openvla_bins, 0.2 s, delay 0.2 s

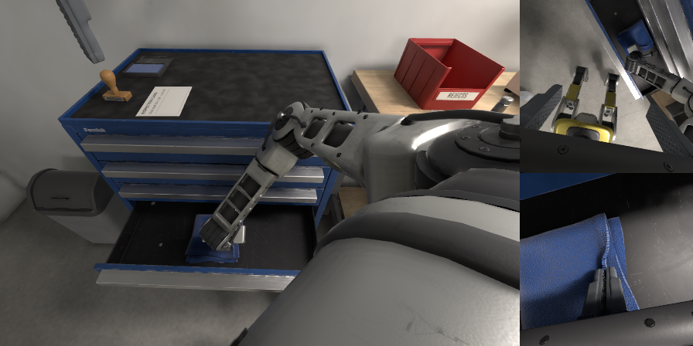R -94 195 700, 2 29 96, 100 3 -3, 3. L -185 -75 153, 0 67 74, 73 -50 46, 110. Camera 1260, 0 -67 -74

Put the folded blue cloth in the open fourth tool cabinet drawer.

132 130 129 128 128 128 5 128 128 128 128 128 128 255
